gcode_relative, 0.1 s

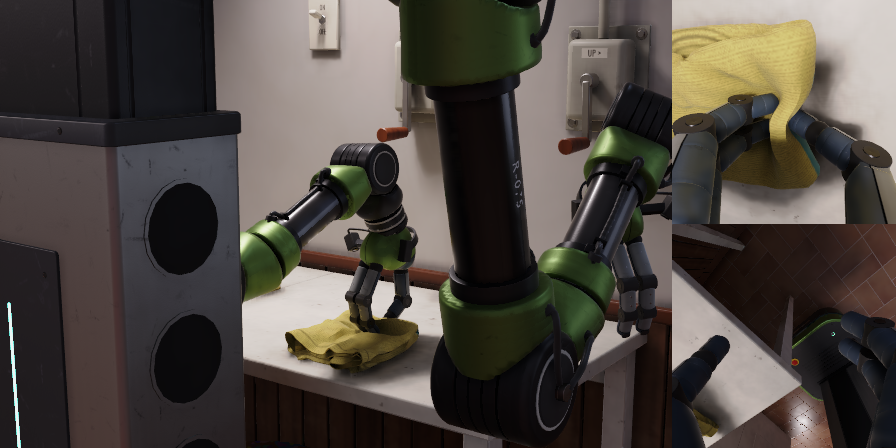R 501 -164 122, 9 0 -100, -61 -79 -6, 89, tips 0 -54 145, 12 53 147, -12 53 147. L 543 210 22, -20 4 -98, 96 -19 -21, 7, tips 0 11 143, 12 -13 144, -12 -13 145. Base. Camera -561 -623 431, 76 62 -18, 63 -77 -1

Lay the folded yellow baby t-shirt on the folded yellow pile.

T1 G91 G1 X0.0 Y0.0 Z0.0 A0.0 B0.0 C0.0 S90.2
T2 G91 G1 X-1.1 Y0.2 Z0.4 A0.0 B0.0 C0.0 S0.0
